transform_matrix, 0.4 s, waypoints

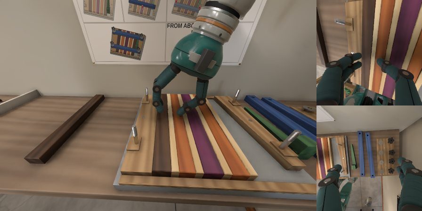R 435 -354 254, 25 3 -97, 10 -99 0, 126, tips 0 -75 146, 12 74 147, -12 74 147. L 406 14 70, -2 33 -94, 11 -94 -33, 34, tips 0 26 146, 12 -25 147, -12 -25 147. Base. Head 9 33. Camera 196 13 211, 83 13 -55, 15 -99 0
right matrix: 0.962 0.102 0.254 0.435 0.098 -0.995 0.030 -0.354 0.256 -0.004 -0.967 0.254; gripper: 0.126; thumb: 0.000 -0.075 0.146; index: 0.012 0.074 0.147; middle: -0.012 0.074 0.147
left matrix: 0.993 0.113 -0.019 0.406 0.113 -0.936 0.334 0.014 0.020 -0.334 -0.942 0.070; gripper: 0.034; thumb: 0.000 0.026 0.146; index: 0.012 -0.025 0.147; middle: -0.012 -0.025 0.147
base: 0.000 0.000 0.000
head: 0.150 0.580

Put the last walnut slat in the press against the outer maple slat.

right matrix: 0.962 0.102 0.254 0.435 0.098 -0.995 0.029 -0.354 0.256 -0.003 -0.967 0.254
left matrix: 0.993 0.113 -0.023 0.390 0.114 -0.935 0.337 0.157 0.016 -0.337 -0.941 0.075; thumb: 0.000 0.026 0.145
head: 0.149 0.578
